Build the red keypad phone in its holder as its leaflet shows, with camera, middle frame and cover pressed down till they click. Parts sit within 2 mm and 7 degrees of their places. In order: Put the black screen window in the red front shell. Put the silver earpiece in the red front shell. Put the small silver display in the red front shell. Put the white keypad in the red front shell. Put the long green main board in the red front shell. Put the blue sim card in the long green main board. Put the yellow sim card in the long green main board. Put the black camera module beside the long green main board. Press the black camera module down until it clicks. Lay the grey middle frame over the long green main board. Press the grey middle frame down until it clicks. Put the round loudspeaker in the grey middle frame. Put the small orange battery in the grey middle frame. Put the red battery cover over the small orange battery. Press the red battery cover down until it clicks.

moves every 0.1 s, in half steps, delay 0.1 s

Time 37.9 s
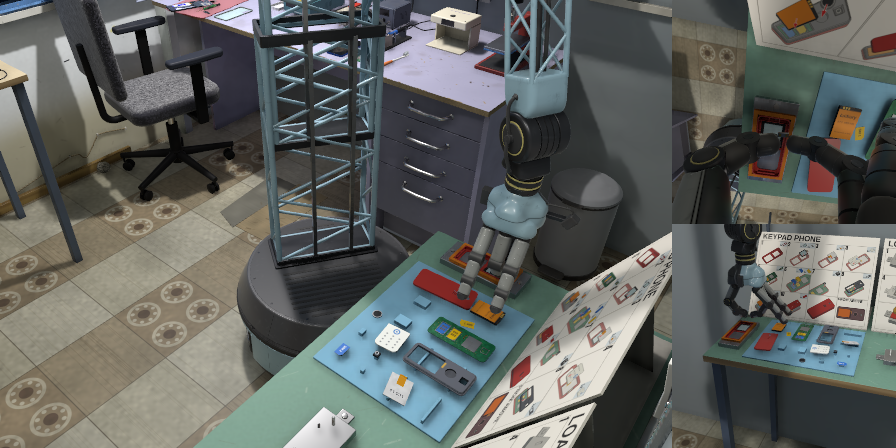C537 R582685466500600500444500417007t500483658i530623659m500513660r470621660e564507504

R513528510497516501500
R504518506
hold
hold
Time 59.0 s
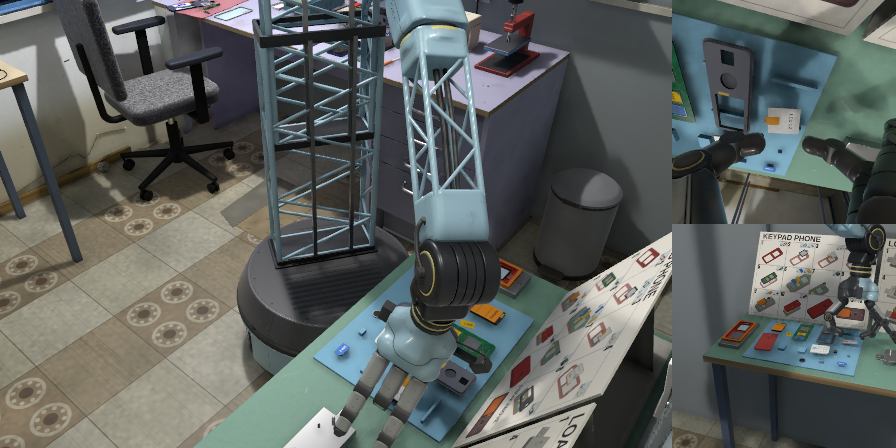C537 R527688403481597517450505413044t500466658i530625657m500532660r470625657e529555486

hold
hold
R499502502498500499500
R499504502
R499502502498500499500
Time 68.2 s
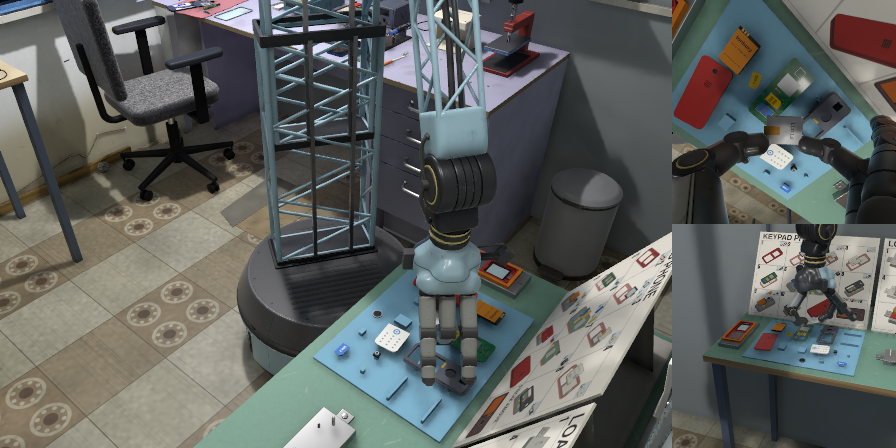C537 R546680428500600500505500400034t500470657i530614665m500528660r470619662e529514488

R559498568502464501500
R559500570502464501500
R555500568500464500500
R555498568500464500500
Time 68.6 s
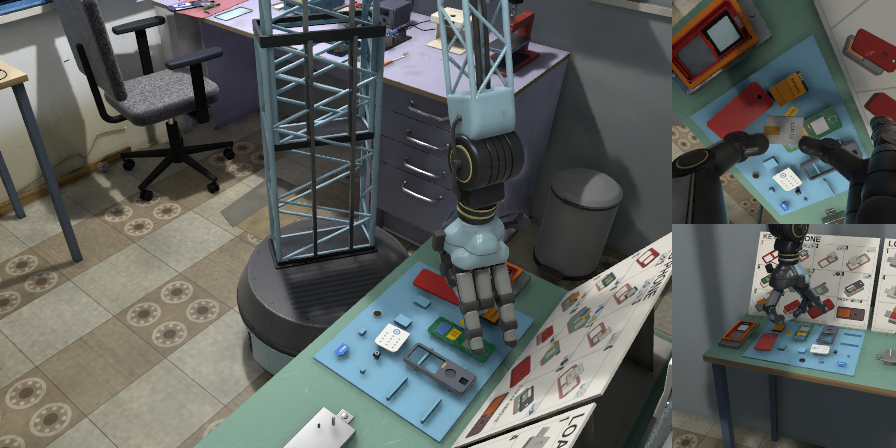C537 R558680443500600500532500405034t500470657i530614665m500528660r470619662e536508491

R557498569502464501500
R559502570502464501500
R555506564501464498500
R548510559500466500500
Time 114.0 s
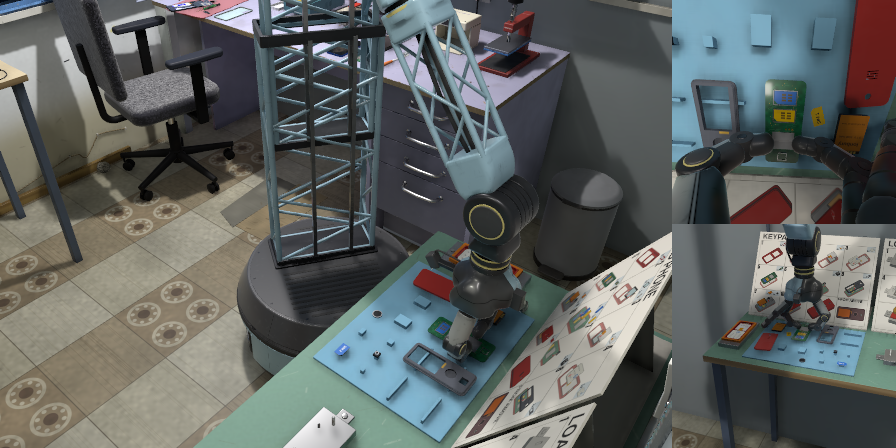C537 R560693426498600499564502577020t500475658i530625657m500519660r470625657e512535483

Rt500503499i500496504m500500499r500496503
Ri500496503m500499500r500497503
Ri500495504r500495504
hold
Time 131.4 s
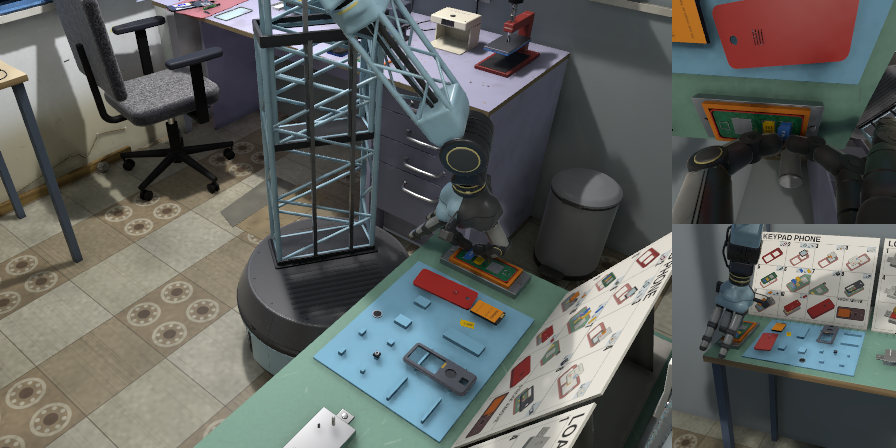C537 R570690483519597516424504564002t500486659i530619662m500511661r470616665e486532483

R499504502
hold
R500504500
hold
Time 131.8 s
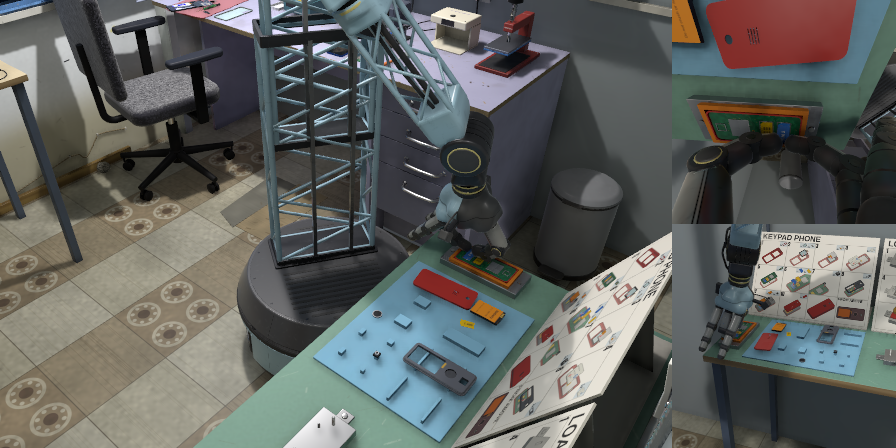C537 R570691483519597516424504565002t500486659i530619662m500511661r470616665e487532483

R500500500
hold
hold
hold
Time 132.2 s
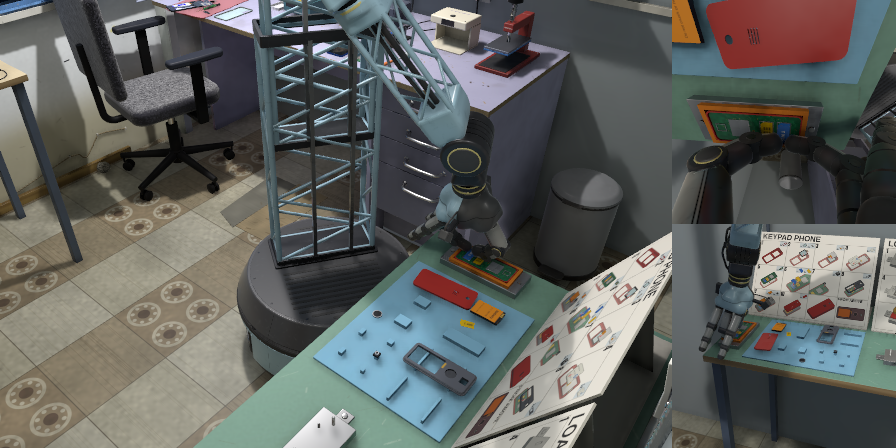C537 R570691483518597516424504565002t500486659i530619662m500511661r470616665e487532483

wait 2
R498500499
hold
R496500499
hold
R499500497
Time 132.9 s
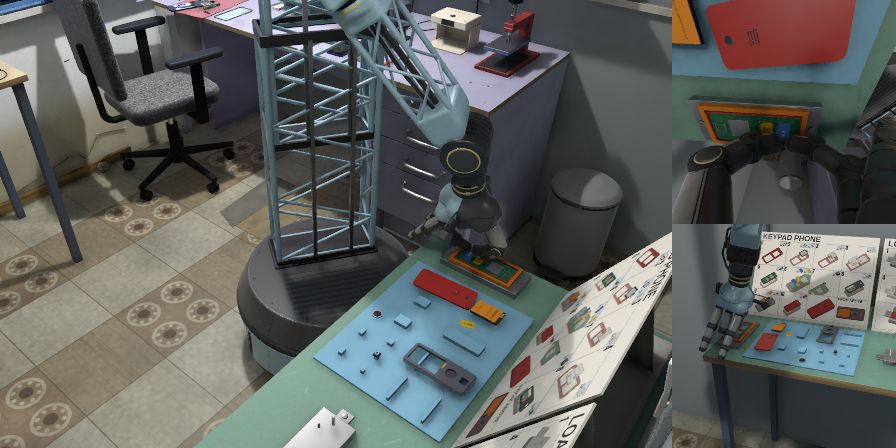C537 R569691483518597516424504565002t500486659i530619662m500511661r470616665e486532483

R499500497500498500500r500505496
Rt500501499i500501499m500499499
R499500497t500497499i500504497m500503499r500505496
R499500497t500495499i500505496m500506499r500505496
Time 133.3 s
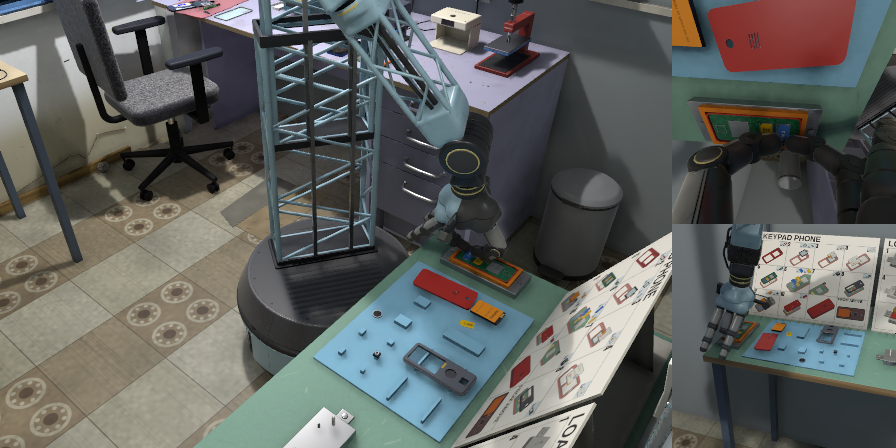C537 R569691483518597516423504564002t500486659i530619662m500511661r470618663e486533483

R499500497m500506500r500505495
R499500497t500495500i500503497r500504496
R497500497i500502498r500504496
Rt500497500i500503497
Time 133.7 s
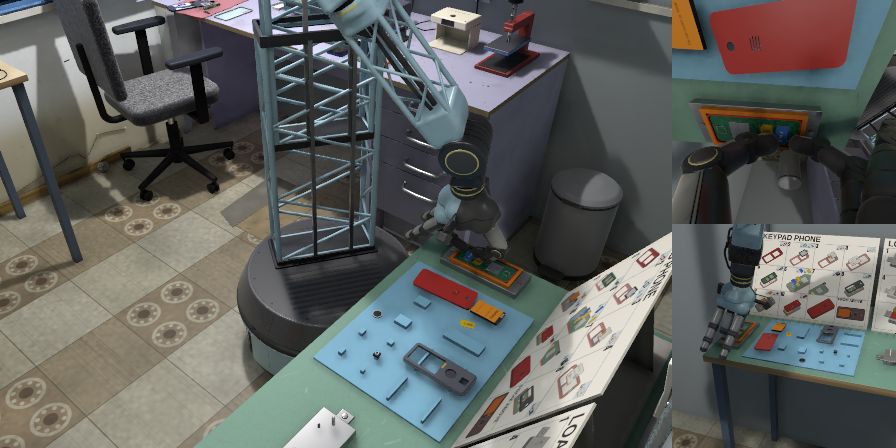C537 R569691482518597516423504564012t500481658i530623659m500517660r470621660e485533483

Rt500499500
Rt500501500
hold
hold
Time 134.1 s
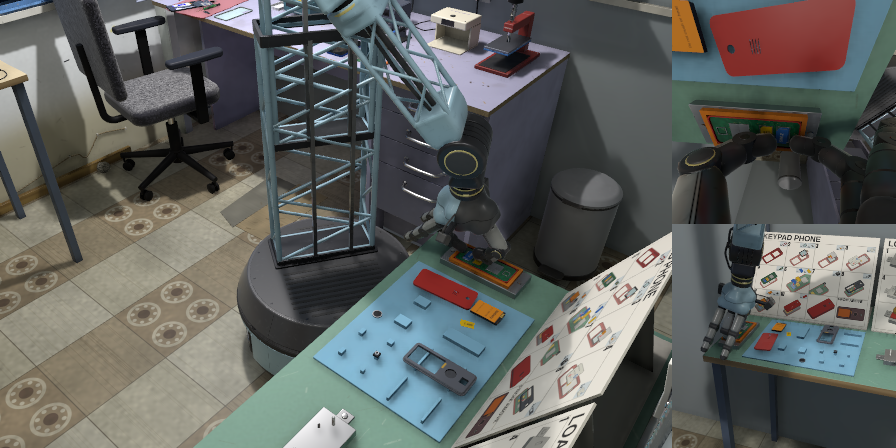C537 R568691482518597516423504564014t500479658i530622659m500517660r470621660e485533483

R500496500
R500492500
R500488500
R499486502
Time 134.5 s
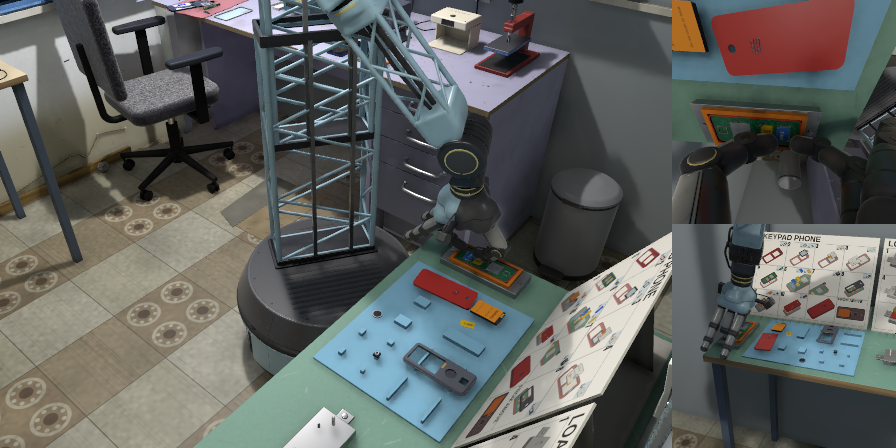C537 R568690482518597516423504564013t500481657i530622659m500517660r470621660e485532483

hold
hold
R500500500r500505496
hold
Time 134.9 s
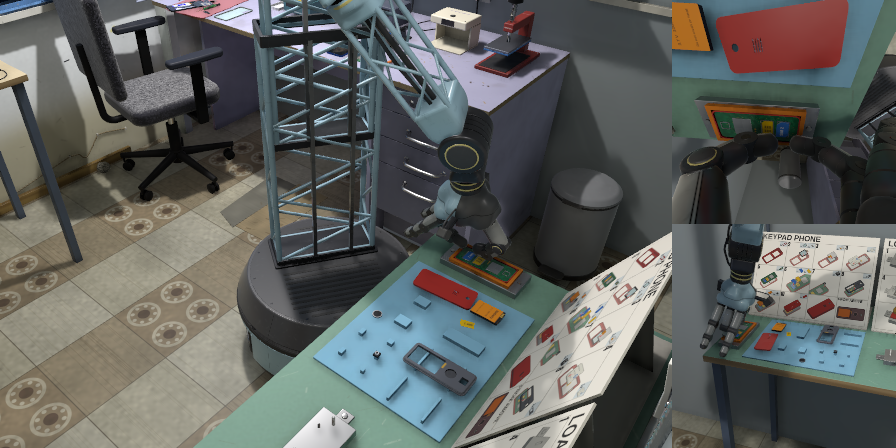C537 R568688482518597516423504564013t500481657i530622659m500517660r470621660e484531483

hold
Rr500501499
hold
hold
R499486502
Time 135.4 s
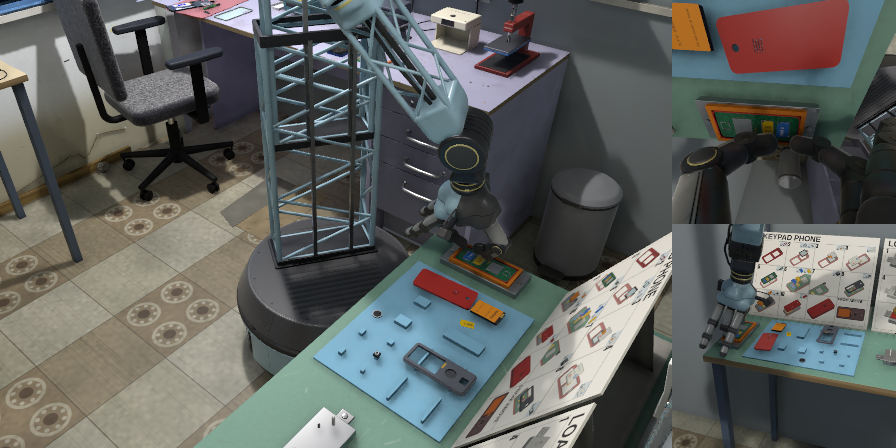C537 R568688482518597516423504564013t500481657i530622659m500517660r470625656e484531483

R496470505t500498500m500502500
R490462509497500507500t500495500m500505500
R487468512498500516500t500491500m500509500
R492480514496498526500t500489501m500511500
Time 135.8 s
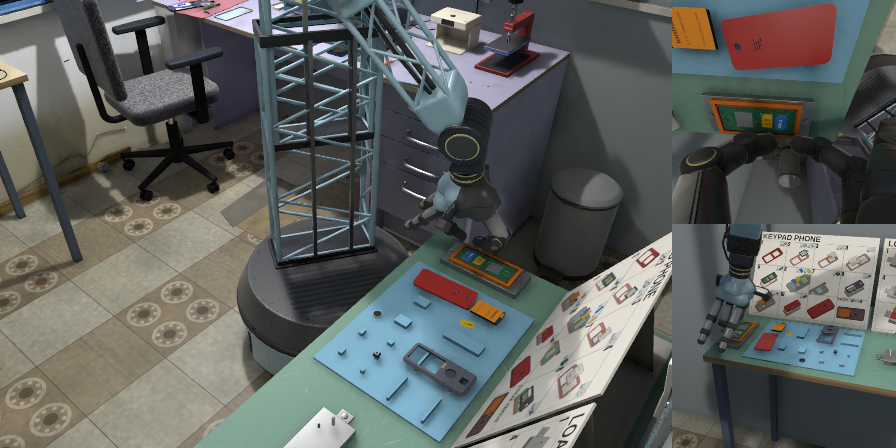C537 R567683483515598515423502564018t500478658i530622659m500520660r470625656e488522484

R496492511496498533500t500488500m500512500
R496498509494498536500t500488503m500512503
R495502509495498535500t500487508m500512508
R492506510497498525500t500489511m500510511
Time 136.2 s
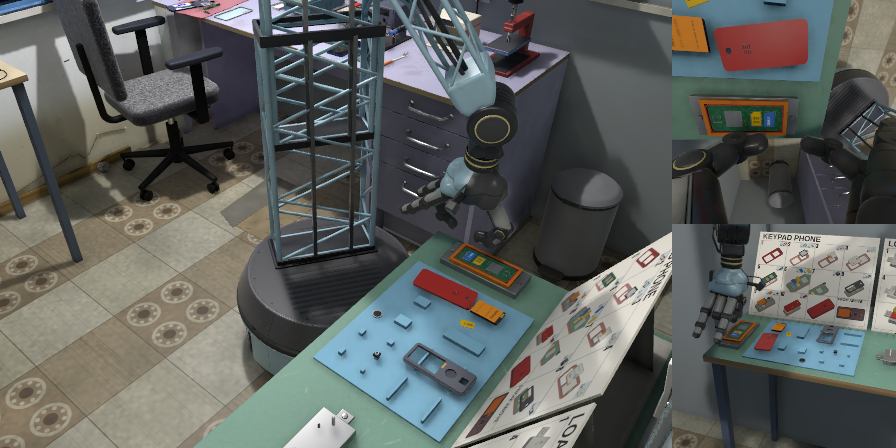C537 R565681485496599513424489564041t500467658i530622659m500532661r470625656e502517484

R487510512499498513500t500493509m500507509
R488508508500500506500
Rt500497503
Rt500499501
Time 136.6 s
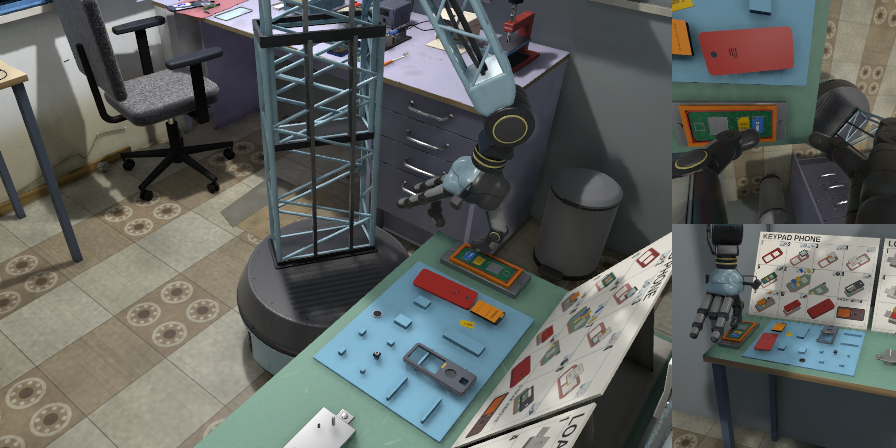C537 R563682487485598511425481563063t500456669i530622659m500543672r470625656e511517485

hold
Rt500502498
R499500502
Rt500501500
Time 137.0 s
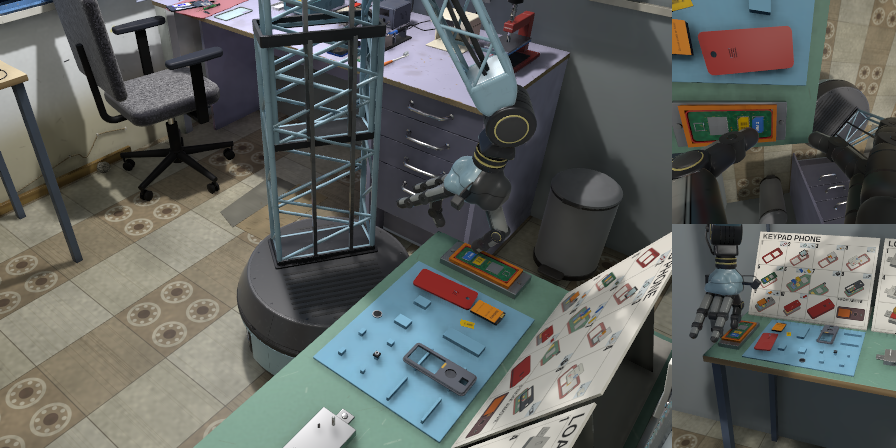C537 R563682487484598511425481563064t500455670i530622659m500543672r470625656e512517485

hold
hold
R501506498t500499500
R503514499500498500500
R503516499
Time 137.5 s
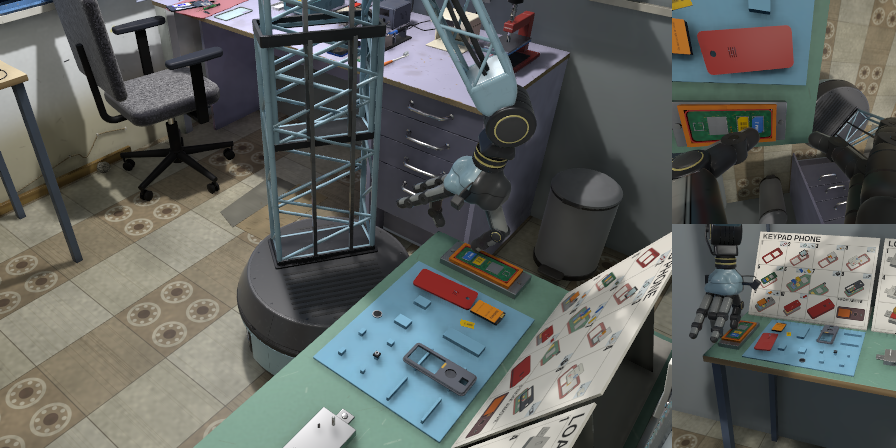C537 R563683487484598511425481563064t500456670i530622659m500543672r470625656e512518484

R501514498
hold
hold
R500500500
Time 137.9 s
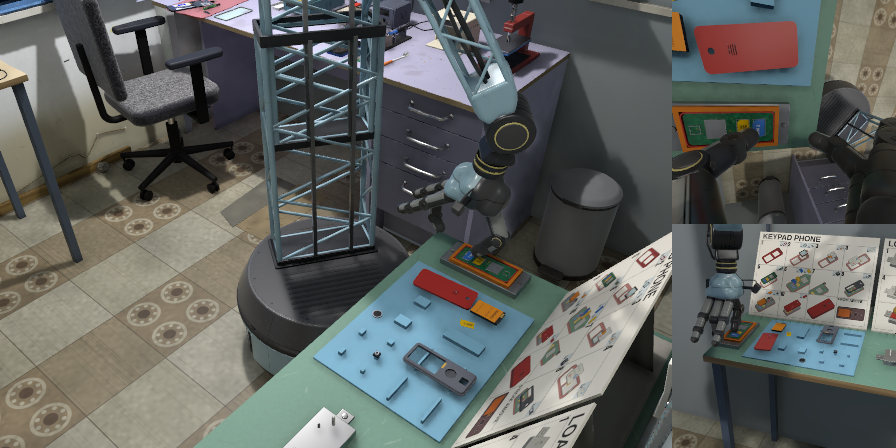C537 R563686487484598511424481563064t500455670i530622659m500543672r470625656e513520484

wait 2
R500502500
hold
R500504500
R500504500
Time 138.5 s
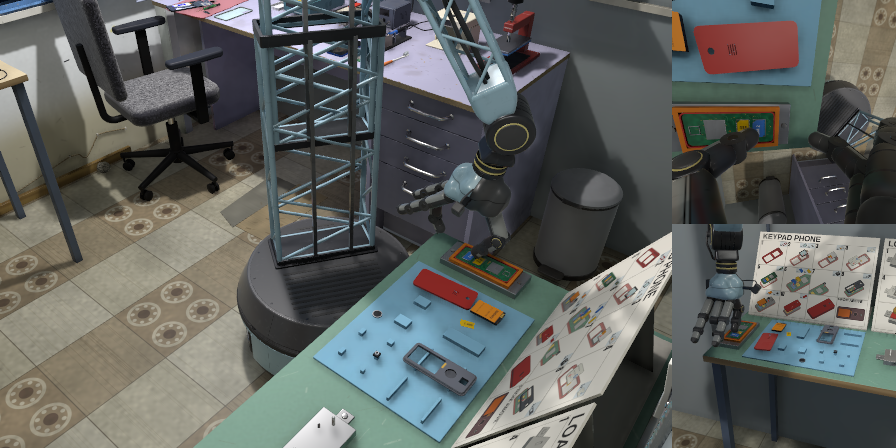C537 R564686487484598511424481563064t500455670i530622659m500543672r470625656e513520484

R500500500
hold
hold
hold
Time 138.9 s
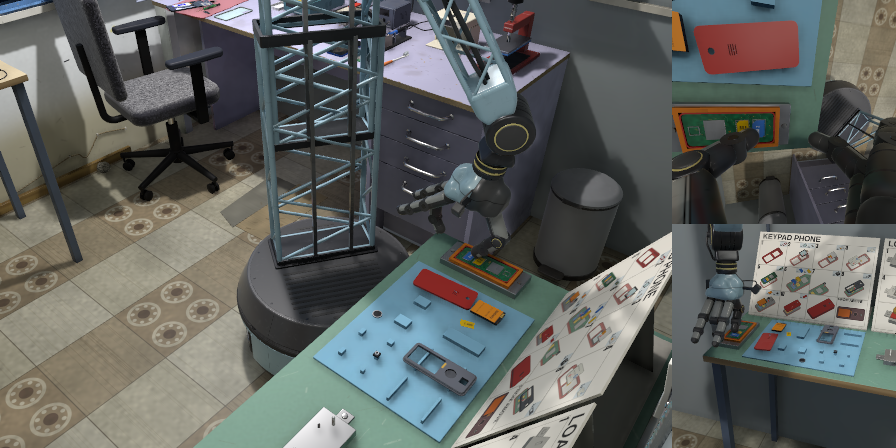C537 R564686487484598511424481563064t500455670i530622659m500543672r470625656e513520484

hold
hold
hold
R499498502
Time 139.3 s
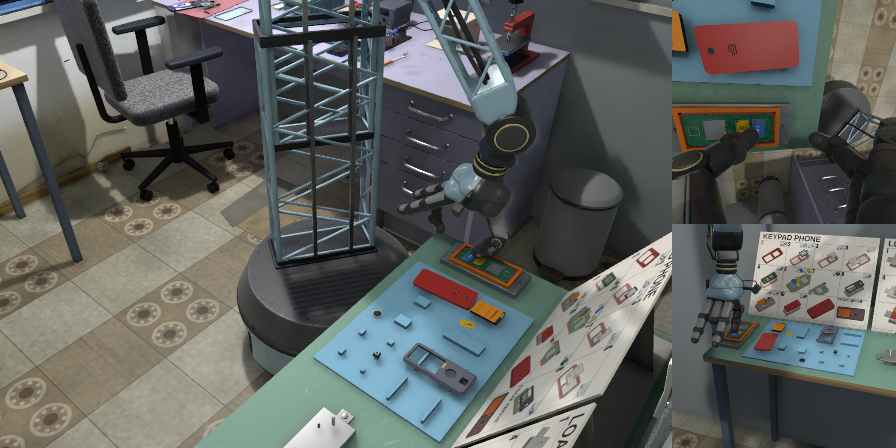C537 R564686487484598511424481563064t500455670i530622659m500543672r470625656e513520484

hold
R500498500
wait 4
R497498501
hold
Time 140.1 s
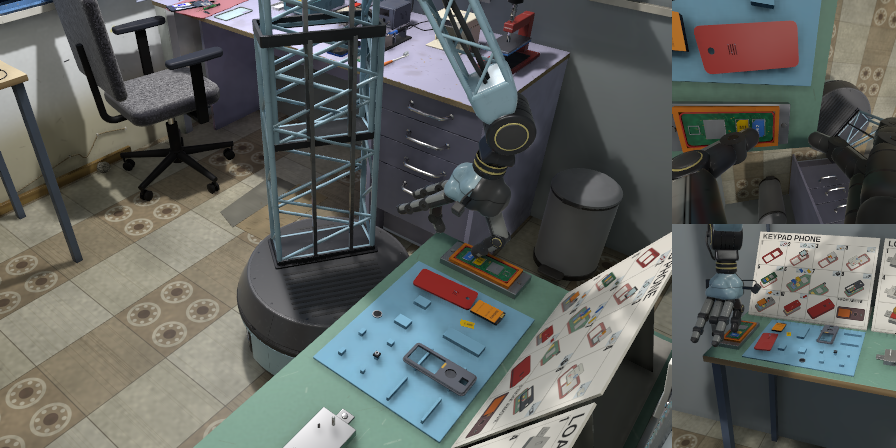C537 R564686487484598511424481563064t500455670i530622659m500543672r470625656e513520484

R497500503
hold
R497500501
R497498501
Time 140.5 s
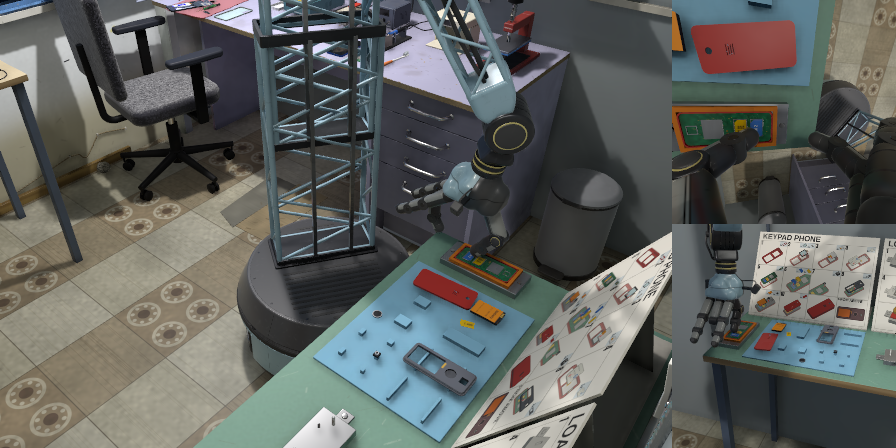C537 R563686487484598511424481563064t500455670i530622659m500543672r470625656e513520484

hold
R499500502
R497500503
hold
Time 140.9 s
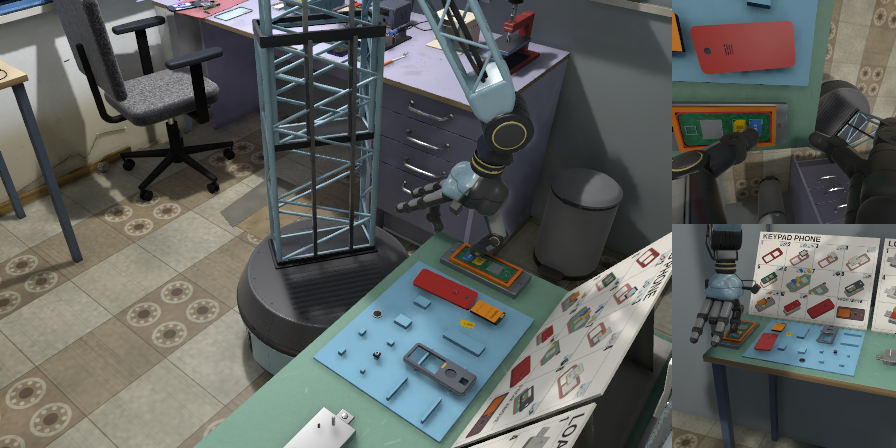C537 R563686488484598511424481563064t500455670i530622659m500543672r470625656e513519484

hold
hold
R503500499
R503498497t500502497i500503497m500498497
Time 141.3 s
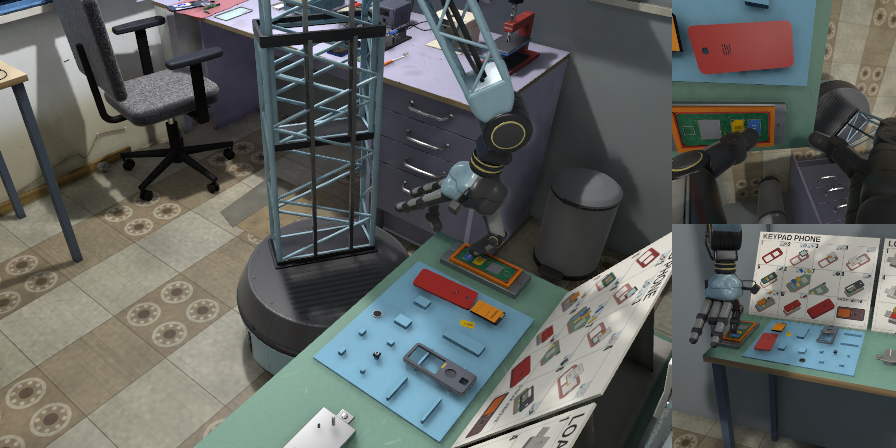C537 R562686488484598511424481563064t500455670i530622659m500543672r470625656e513519484

R503492497498500499500t500506491m500495492
R506488496497500497500t500509488m500492488
R513494494495500492500t500510491i500503497m500490491
R517504489492500488500t500503500i500502498m500499501r500497502
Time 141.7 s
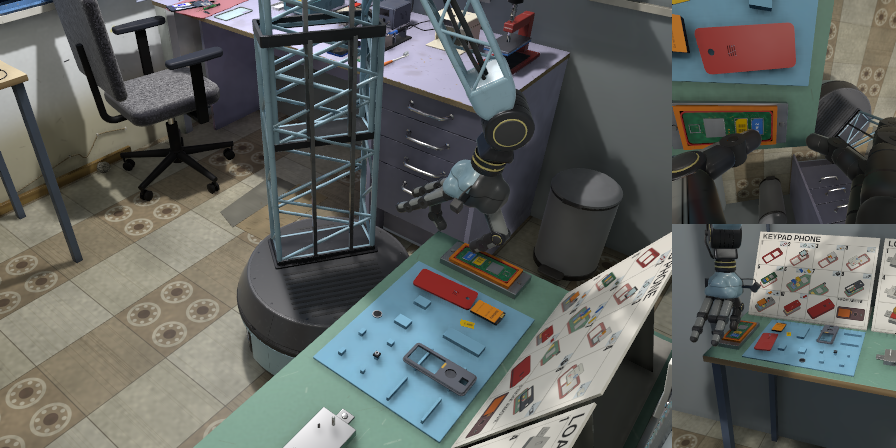C537 R563684487485598510424482563053t500461663i530622660m500537665r470625656e513518485

R521510485489500485500t500494506i500503497m500500499r500499500
R525510484489500483500t500496501m500498498
R521508489491500486500t500499497m500498497
R512506492494500489500t500504496m500497499
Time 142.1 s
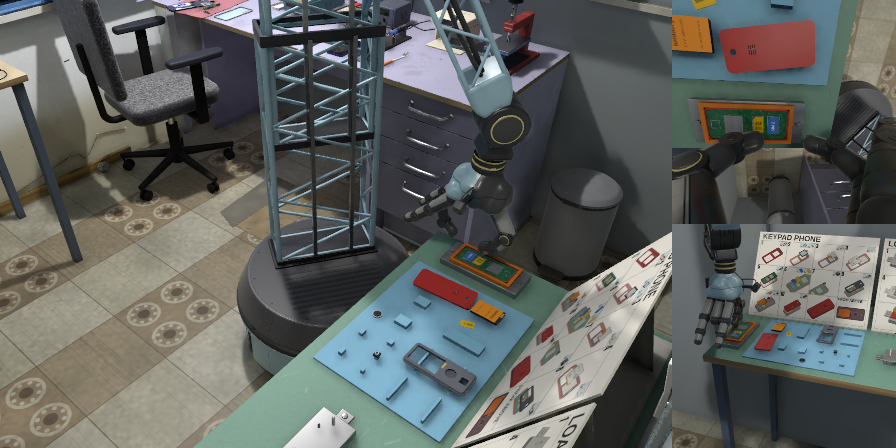C537 R569686484496600502423496564048t500462661i530621661m500533661r470624657e514516485

R506504496496500494500t500501499m500499499r500501500
Rt500501500i500502498m500497499r500499501
Rt500500499i500504496m500499500r500500501
Rt500504499
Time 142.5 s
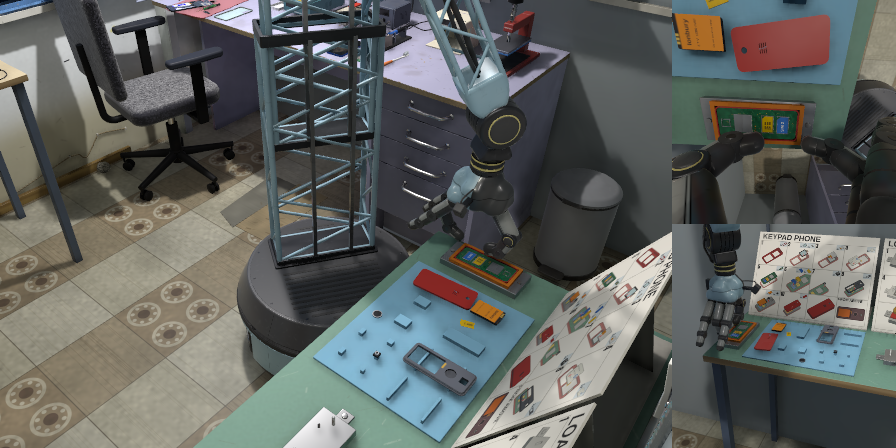C537 R570687483500600500423500564044t500464659i530620661m500531660r470625656e514516485

Rt500501500i500504496m500498500r500499501
Rt500500499i500505495m500501500r500499500
Rt500502500m500501500
Ri500505496m500501500r500504496
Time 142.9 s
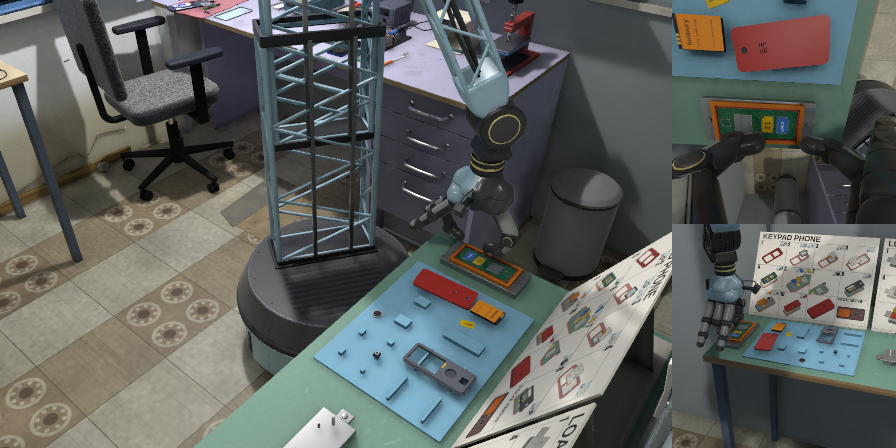C537 R570687483500600500423500564041t500465658i530619662m500530660r470622660e514516485

Rt500502500r500503497
Rr500503497
Ri500504496
Rr500503497
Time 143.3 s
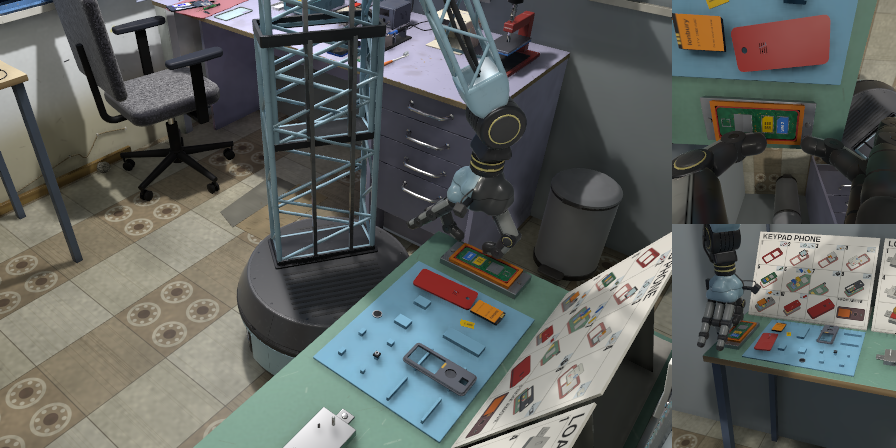C537 R570687483500600500423500564040t500467658i530622659m500531660r470619662e514516485

R501498498r500503497
R500486496i500504496r500503497
R497476492t500499500m500502500
R490474477500496500500t500495502m500505502
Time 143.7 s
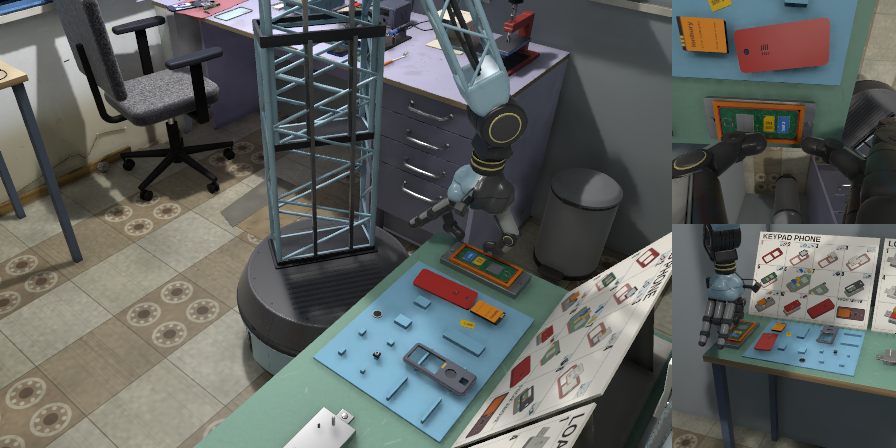C537 R570684482500600500423500564041t500467658i530621660m500531660r470616664e513514485

R484480459501490503500t500492507m500508507
R479490443504480506500t500490511m500509511r500506495
R478496436505472508500t500493509m500508509
R475500430503468510500
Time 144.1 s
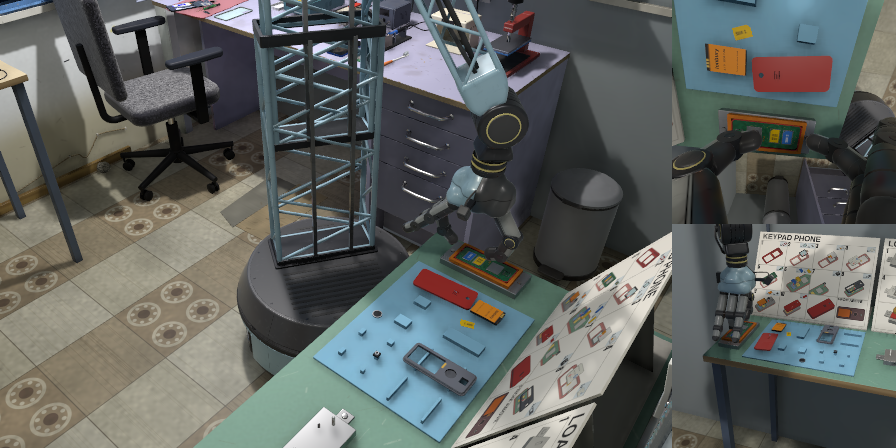C537 R566681473497600501417497555058t500459666i530622660m500540669r470616664e508514485

R474500428503468510500t500496503m500501502r500505496
R474502428503468510500t500499501r500505496
R475500426502468511500r500505496
R474500428502466511500t500503498r500504496
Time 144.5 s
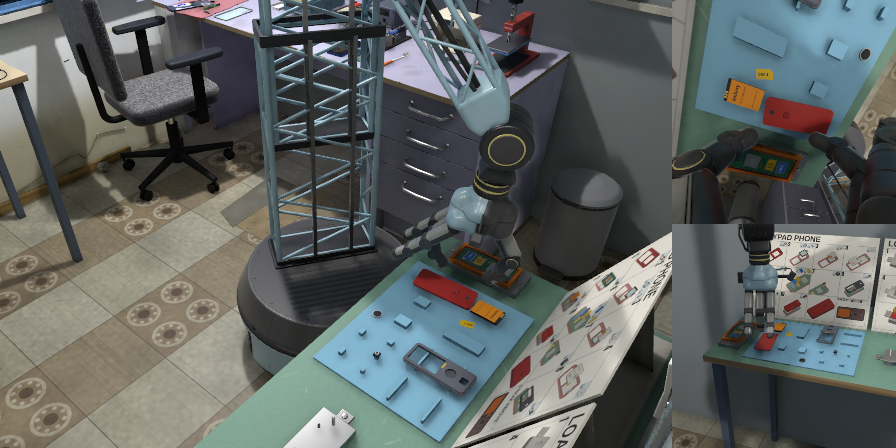C537 R561681458489599502406489534065t500454671i530622660m500543672r470621660e502521484

R474502428503468510500t500502498r500503497
R477506437501472509500t500500499
R482508448502478507500t500499500
R489512461500488504500
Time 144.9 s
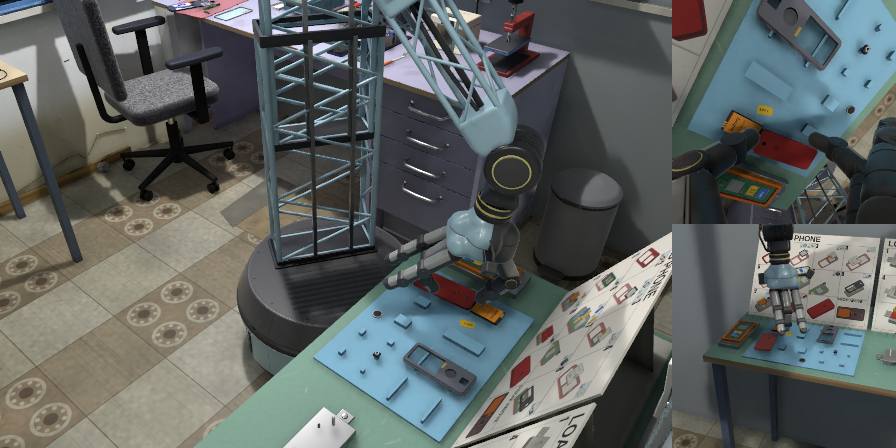C537 R556682444482598502402482512063t500456669i530622660m500542672r470624657e502527483

R491516473
R493512484
hold
hold
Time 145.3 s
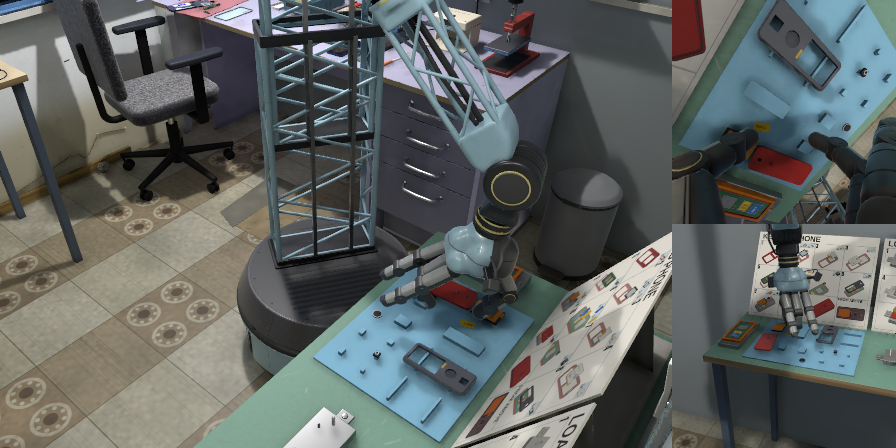C537 R554685439480598502402480509064t500455670i530622660m500542672r470624657e502532482

hold
hold
hold
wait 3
R500508500
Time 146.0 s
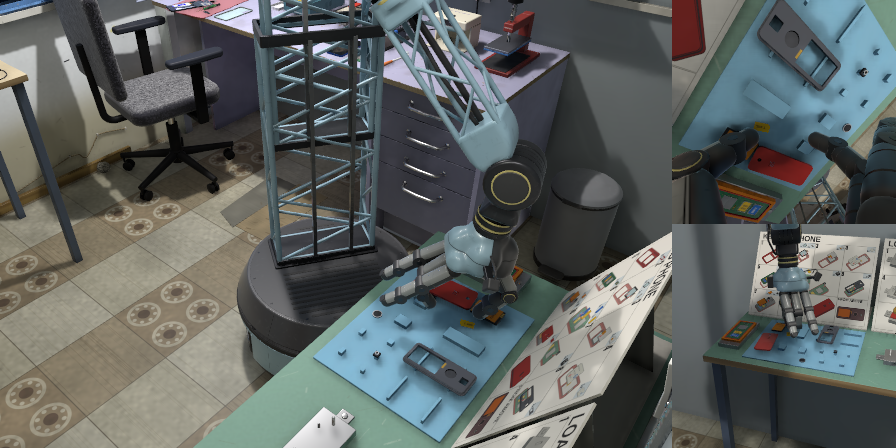C537 R554685439480598501402480509064t500455670i530622660m500542672r470624657e502532482

R500518500498500499500
R502522501
R503518499
R500510500
